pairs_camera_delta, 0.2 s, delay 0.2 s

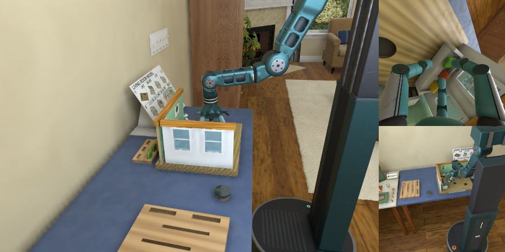R 98 53 1095, 4 98 -19, -6 -19 -98, 47, tips 0 -32 152, 28 16 153, -27 16 153. Base. Camera 631, -5 -89 -44

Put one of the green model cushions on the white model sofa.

position x=+6 y=+7 z=+2 rotation rx=-7.5 ry=-3.1 rz=-0.3 thumb thumb_x=+0 thumb_y=+0 thumb_z=+0 index index_x=+0 index_y=+0 index_z=+0 middle middle_x=+0 middle_y=+0 middle_z=+0
